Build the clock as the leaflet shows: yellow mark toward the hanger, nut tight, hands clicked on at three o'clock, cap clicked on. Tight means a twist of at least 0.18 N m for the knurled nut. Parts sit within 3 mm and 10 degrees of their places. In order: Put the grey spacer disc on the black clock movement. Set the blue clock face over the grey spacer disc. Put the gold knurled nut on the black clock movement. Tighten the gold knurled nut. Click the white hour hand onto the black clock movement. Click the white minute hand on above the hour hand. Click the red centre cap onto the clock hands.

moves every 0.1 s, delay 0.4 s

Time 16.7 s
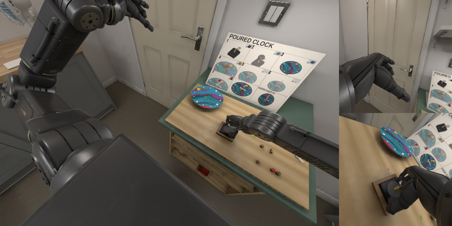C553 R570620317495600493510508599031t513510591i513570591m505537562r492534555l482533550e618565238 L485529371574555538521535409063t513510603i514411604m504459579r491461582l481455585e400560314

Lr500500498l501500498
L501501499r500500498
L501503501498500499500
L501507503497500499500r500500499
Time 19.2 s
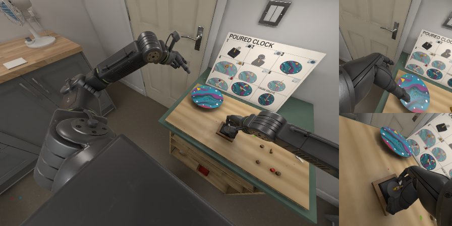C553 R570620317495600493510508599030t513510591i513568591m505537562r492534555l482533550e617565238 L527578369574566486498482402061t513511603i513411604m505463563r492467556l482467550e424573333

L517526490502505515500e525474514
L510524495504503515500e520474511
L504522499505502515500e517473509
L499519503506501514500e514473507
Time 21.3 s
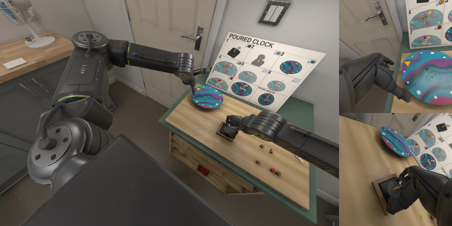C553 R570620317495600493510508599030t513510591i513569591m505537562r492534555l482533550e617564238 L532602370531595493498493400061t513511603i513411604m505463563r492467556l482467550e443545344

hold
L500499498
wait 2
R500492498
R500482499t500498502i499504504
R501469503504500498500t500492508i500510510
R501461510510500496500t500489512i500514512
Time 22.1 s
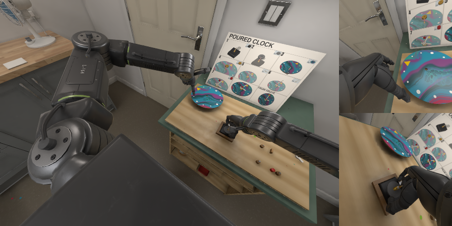C553 R570620317495600493510508599030t513510591i513569591m505537562r492534555l482533550e617564238 L532602370531595493498493400061t513511603i513411604m505463563r492467556l482467550e443545344

R503460526518499493500t499484510i501514508
R506464542523498491500t502487505i501509502
R509474557522497493500t501492501e490500521
R511483566517497497500t500497500e485501529
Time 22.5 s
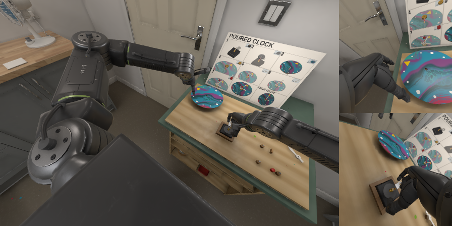C553 R570612318497600497510503599043t513503599i512580602m505537562r492534555l482533550e618561238 L532602370531595493498493400061t513511603i513411604m505463563r492467556l482467550e443545344

R512493571506497505500i500501500
R513501572497497512500t499499500
R514508567488496518500
R514512560484496521500 L499501499
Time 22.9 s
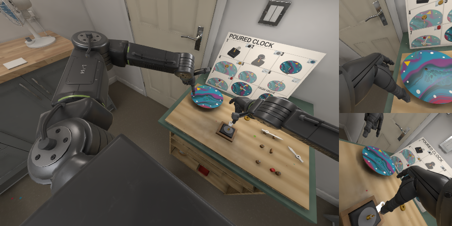C553 R574601339504598521507479597060t513490604i513589604m505537562r492534555l482533550e615559244 L532602370531595493498493400061t513511603i513411604m505463563r492467556l482467550e443545344

R511514546483497521500 L499510499
R506516532486497518500 L499519499
R502516517491498512500 L500522498
R500516507495499507500 L500519498
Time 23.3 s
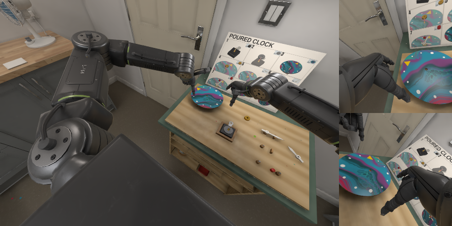C553 R578604362483598505505495600061t513489603i513589604m505537562r492534555l482533550e603559260 L532602370531595493498493400061t513511603i513411604m505463563r492467556l482467550e443545344

R500511502 L500513498
R500506499499500501500 L500507498
R500502499
hold
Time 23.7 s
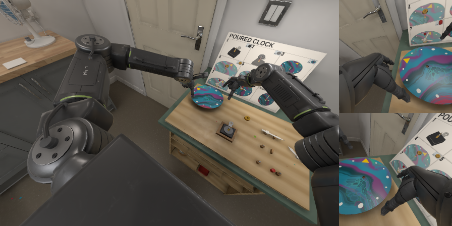C553 R578610368469595493502508600061t513489603i513589604m505537562r492534555l482533550e587563272 L532609369531595492498493400061t513511603i513411604m505463563r492467556l482467550e444548344

hold
hold
hold
hold
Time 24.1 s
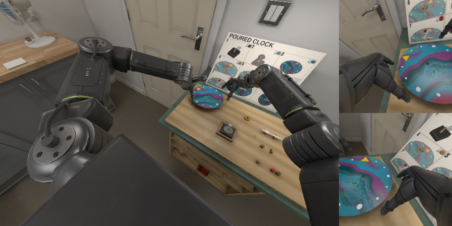C553 R579611369469595493502509600061t513489603i513589604m505537562r492534555l482533550e584563274 L532610369531595493498493400061t513511603i513411604m505463563r492467556l482467550e444549344

hold
R499499496
hold
R500499496
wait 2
R500499497
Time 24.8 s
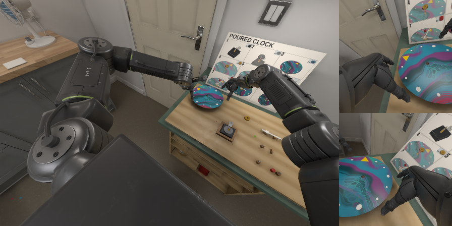C553 R578611368469595493502508600061t513489603i513589604m505537562r492534555l482533550e585563274 L532610369531595492498493400061t513511603i513411604m505463563r492467556l482467550e444549344

hold
R499501497 L501501499
R499504497 L501503499
R499507498501500500500 L501507499
R498510498 L501510498
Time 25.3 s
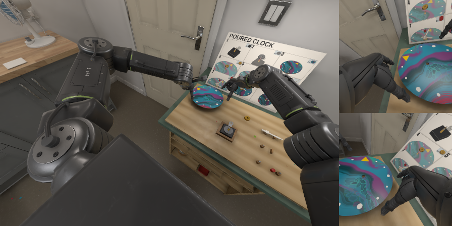C553 R579611368469595493502508600061t513489603i513589604m505537562r492534555l482533550e585563274 L532610369531595492498493400061t513511603i513411604m505463563r492467556l482467550e444549344

R498511498 L502512498
R497512498 L502512498e509504502
R497511498 L503511499e509503502
R496509497501500500500 L503508499
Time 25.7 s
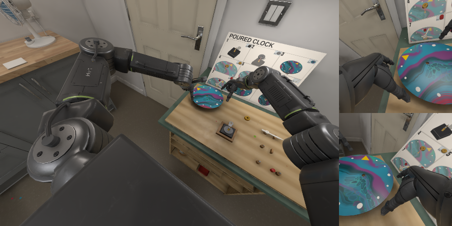C553 R578613368469595493502508600061t513489603i513589604m505537562r492534555l482533550e585565274 L532613370531595492498493400061t513511603i513411604m505463563r492467556l482467550e445550344

R496506497 L503506499500499500500
R497503497 L502504499
R497501498 L502502499
R496500498 L503500499
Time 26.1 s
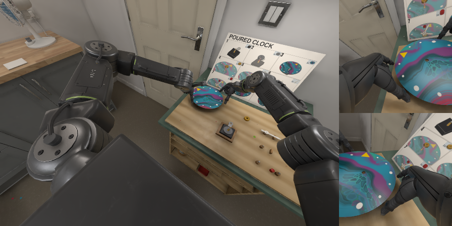C553 R577619368469595494502507600061t513489603i513589604m505537562r492534555l482533550e583567274 L533618369531595492498493400061t513511603i513411604m505463563r492467556l482467550e447552345

R495500498 L504499499
R495499497 L505499498
R495499497 L505499498
R495499498 L505499498
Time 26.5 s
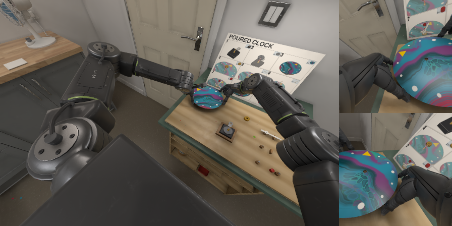C553 R576619368469595494502507600061t513489603i513589604m505537562r492534555l482533550e584568273 L534619370531595493499493400061t513511603i513411604m505463563r492467556l482467550e448553345

R496499498t502500500
R496499498 L504499498t503499500
Rt504501501i502499501 Lt504499501
R497498498t505501501i503499501 L503498498t506499501i503501501
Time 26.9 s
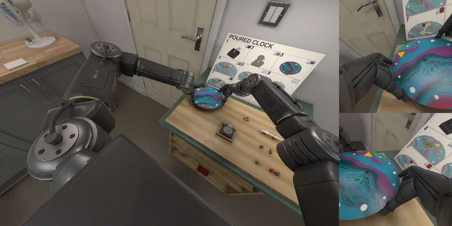C553 R575619368469595494502507600061t510489603i511590603m505537562r492534555l482533550e584568273 L535619370531595493499493400062t510511603i512411603m505463563r492467556l482467550e449553345

R497496498 L503496498
R497493498t506502501i504498502 L503493498t508498501i504501501
R497491497t507502501 L503491498
R497490497t508502501 L502490498t508497501i504502501
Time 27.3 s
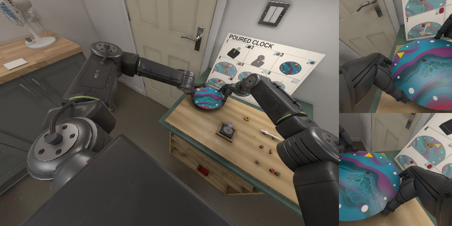C553 R575619368469595494503507600062t510489603i511590603m505537562r492534555l482533550e584568273 L536619370531595493499493400062t509512603i511410603m505463563r492467556l482467550e449553345

R496491497t508502501i504497502 L502491498t509497501
R496493498t508503501i505497502 L502493498i504502501
L502495498t510497501i504502501
Rt508504502i505494503
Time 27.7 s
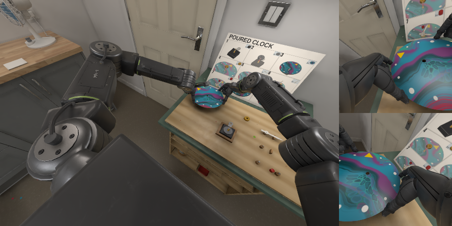C553 R575617368469595494503507600062t510488603i511590603m505537562r492534555l482533550e585567273 L536617370531595493499493400062t510512603i512410603m505463563r492467556l482467550e449552345

Lt510497501
R496498498t507505502 Lt511496501i504502501
Rt507506502i504494502
Rt507507503i504493503 Lt512496501i504503501
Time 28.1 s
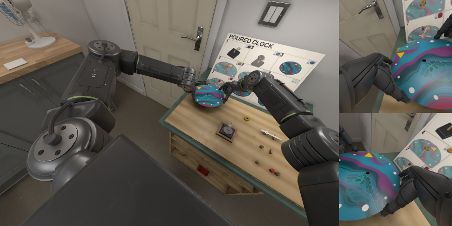C553 R575616368469595494503507600064t512487602i512591603m505537562r492534555l482533550e586567273 L536615370531595493499493400062t511512602i512411603m505463563r492467556l482467550e449551345

Ri505493503 Lt512496501
hold
Rt508508503i505492503 Lt510495501
Ri505492503 Lt508494501i503503501
R495494497501500500500i504491503 L504494498501501500500t506495501i503504502
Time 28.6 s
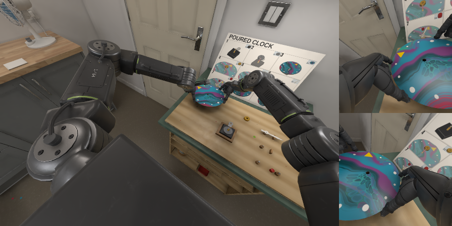C553 R575616368469595494503507600064t512487602i513591603m505537562r492534555l482533550e586566273 L536615369531595493498493400062t513512602i513412603m505463563r492467556l482467550e448551345

R495488494501501500500t508508503 L504488497501502500500i503506502
R497483487501504500500t508509503 L506483494500505500500t503495501i503508503
R499481478500508500500 L507481491500509499500i504509503
R500482468500513500500t508510503i505492503e541485470 L510481487500514499500t506495501i504509503e499490499
R501484459500517500500 L512484483500519499500t506496501i504510503
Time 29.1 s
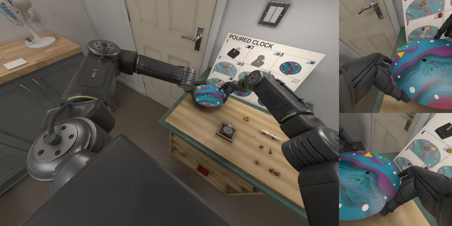C553 R575615368469595495503507600063t512488603i513590603m505537562r492534555l482533550e587566272 L536615369530595493498493400062t511511602i513411603m505463563r492467556l482467550e448551345

R501487451500520501500t507511503 L515487480500522500500t507496501i505511503
R500489446500523501500 L518489478500525500500t503495502
R499492443500524501500t507511503i504491502 L520492476500526500500t506495502i505511503
R498494443500525500500t507511503 L521494475499527499500
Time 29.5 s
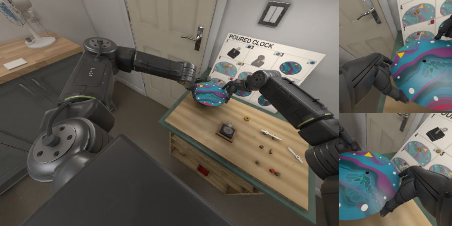C553 R576608359470595499518506598063t513488603i513589604m505537562r492534555l482533550e601561262 L538608366530595489485493401061t510511601i512413604m505463563r492467556l482467550e447547345

R497497444500525500500 L522497473499528499500e513497502
R496498445500525500500i504491503 L524498472499528499500e515495502
R495499446500525500500t507512503i504489503e512495476 L525500471500528499500
R495501447500526500500i504488503e509489482 L526501470500528499500
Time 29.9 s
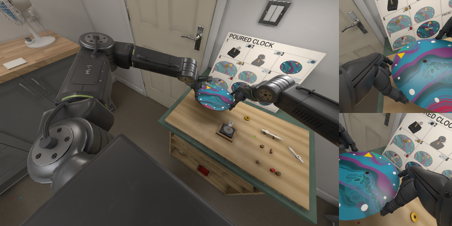C553 R578605341471595509545506589061t513488603i513588604m505537562r492534555l482533550e613556247 L543605360525595481458493410060t509512601i512416605m505463563r492467556l482467550e447546345

R494502449500525500500i504487503e505482488 L526502469500528499500e516499503
R493503451499525500500i504488503e502478494 L527503469499527499500
R492505455499523500500e498471501 L526505469499525499500
R492506460499521500500e492459509 L525506470500523499500
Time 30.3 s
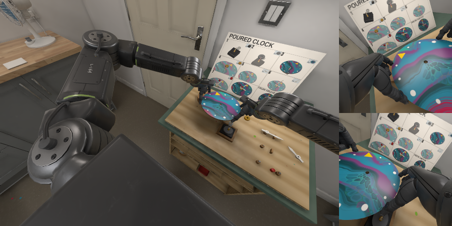C553 R577604322475595518570505571060t513489603i513587604m505537562r492534555l482533550e618554237 L550604351518595474431493428059t509512601i513417605m505463563r492467556l482467550e452544346

R494506467499518500500t506511503e488455513 L521506473500520499500
R495506473499515499500e486458516 L518506476500517499500i505506502
R496506480499512499500t505511503e487470515 L513507481500513499500i505506501
R497506487499508499500i505490503e491481512 L509507485500509499500i504506501
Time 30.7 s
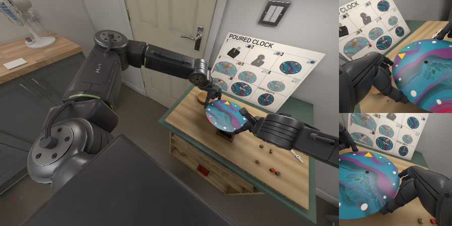C553 R576606308480595524586506551059t514489603i512586604m505537562r492534555l482533550e618545236 L558606343511595470415493448059t509512601i513418606m505463563r492467556l482467550e460546346

R498504493500505500500t505511503e492488509 L506506489i504505501
R498502497500502500500e494490507 L503503492499503500500
R498501499t505510503e495493505 L502502494
Rt505507502 Li503506501
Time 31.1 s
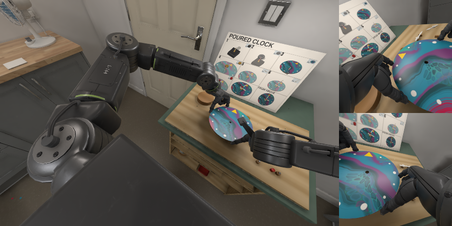C553 R575609298485595526594506533058t514490603i513585605m505537562r492534555l482533550e614534240 L563609337506595469406494465058t509512602i514418606m505463563r492467556l482467550e466548347

Rt505506502 L501500495500501500500i502506501
Rt505504501 Lt508497501
Rt506503501 Lt508497501i502506502
Rt506502501 Li502507502
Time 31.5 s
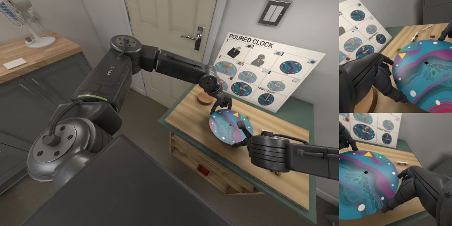C553 R574610297485595527595506531053t513494605i513583605m505537562r492534555l482533550e613532241 L564610336505595468406494467058t507510602i514417605m505463563r492467556l482467550e467549346

Rt505502501
Rt505502501 Lt508497501
Rt505502500 Li502507501
Rt505501500i504495501 Lt508497501
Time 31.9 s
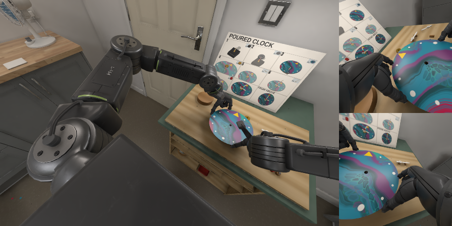C553 R574610297485595526595506531054t513493604i513582606m505537562r492534555l482533550e613531241 L564610336505595468405494468057t507510602i514417606m505463563r492467556l482467550e467549346

Lt512498501
Rt505501501 Lt512497501i502505501
Rt505501501i504496501 Lt510497501
Lt508496501
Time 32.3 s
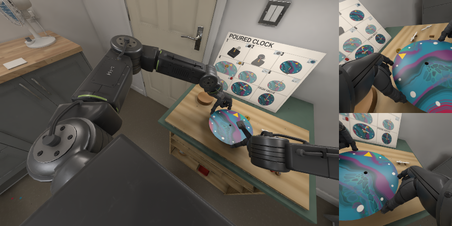C553 R574610297486595526595506531055t513491603i513581606m505537562r492534555l482533550e613531241 L564610336505595468405494468056t506509602i513419606m505463563r492467556l482467550e467549346

Rt505501500 Li501505501
hold
Rt505500500
hold
hold
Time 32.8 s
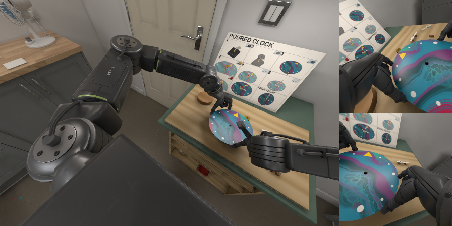C553 R574610297486595526595506531055t513491604i513581606m505537562r492534555l482533550e613531241 L564610336505595468405494468055t506509602i513419606m505463563r492467556l482467550e467549346

R499499502
R502499502500498501500t504501500 L501500496500498500500
R505500502500496502500 L503500496500497501500
R506501502 L503501495500496502500i503505501
R505502502500496502500 L503502495t510498501
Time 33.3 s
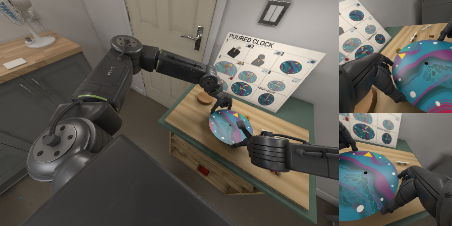C553 R575610297486595526595506531056t513490603i513581606m505537562r492534555l482533550e613531241 L564610336505595468405494468055t505508602i513419606m505463563r492467556l482467550e467549346

R502503502t504502500 L502503496500498501500
R500503502 L501504496
R499503502t504503500
R499502502t506502500 L500503496
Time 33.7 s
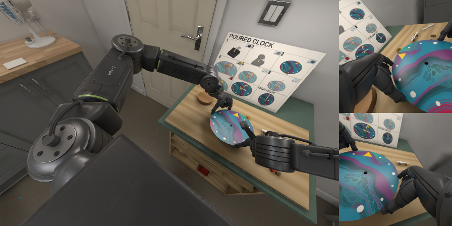C553 R577611297483595525594508534056t513490603i513581606m505537562r492534555l482533550e614532238 L565610335504595468407492465055t506508602i513419606m505463563r492467556l482467550e468548346

R499501502
Rt506502501
hold
Rt505503501i503495502
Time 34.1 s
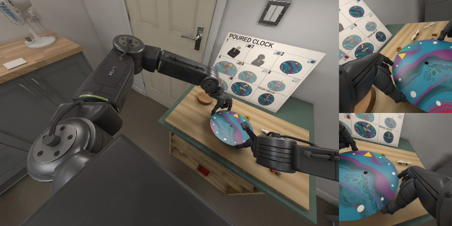C553 R577612297482595525593508535055t513492603i513581606m505537562r492534555l482533550e615533238 L565611335504595468407492464055t506509602i513419606m505463563r492467556l482467550e469549346

Rt505502500
Ri503494501 L501499496
Ri503494501
R498499502i503495501
Ri503497501
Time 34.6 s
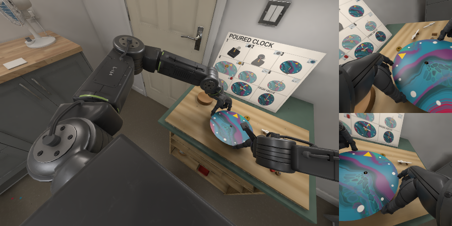C553 R577612297482595525593508535055t513492603i513582606m505537562r492534555l482533550e615533238 L565612335504595468407492464055t507509602i513419606m505463563r492467556l482467550e469549346

R498500502 L501500496
R498501502501500500500t504501500i503496501 L501501496
R498503502 L501503496
R498505501t504501500 L501505496500501499500
R498506501 L501507496
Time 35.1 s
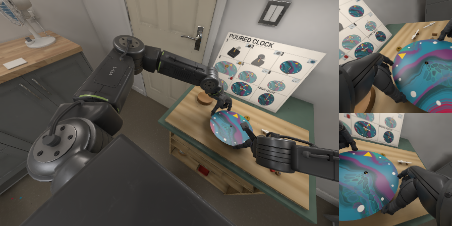C553 R577612297482595525593508535055t513492603i513582606m505537562r492534555l482533550e615533238 L565612335504595468407492464055t507509602i513419606m505463563r492467556l482467550e469549346

R498508501500500499500 L501508496
R498508502 L501509496
R498508502 L500509496
R498507502 L500508496
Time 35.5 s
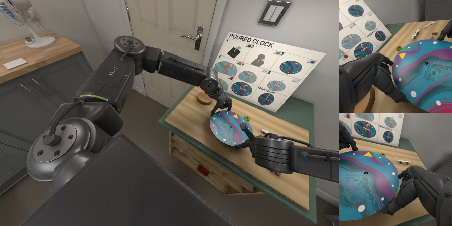C553 R577613297482595526594508534055t512492602i513582605m505537562r492534555l482533550e615534239 L565613335504595468407492465055t507509602i513419606m505463563r492467556l482467550e469550346

R499506501 L500506497
R499505500e499501503 L500505497
R500503499 L500504498t509497501i502505501
R500502499 L500503499
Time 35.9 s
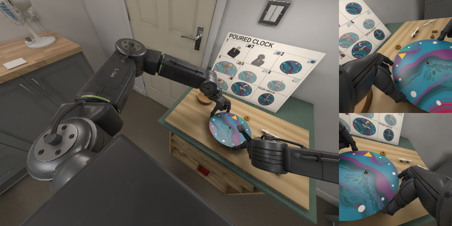C553 R577617297483595525594507534055t512492602i513582605m505537562r492534555l482533550e615536240 L565617335504595468407492465055t507509602i513419606m505463563r492467556l482467550e469552346

R500501498 L499501500i501505501
L499500500
Ri503496501
Ri502496501
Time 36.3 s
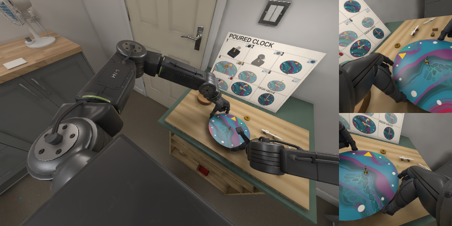C553 R577618297483595526594507534055t513492602i513582606m505537562r492534555l482533550e615537241 L565618336504595468407492465054t508508602i514420606m505463563r492467556l482467550e469553346

Li500501500
Ri501496501 Li499500500
Lt506499500
Li499499500
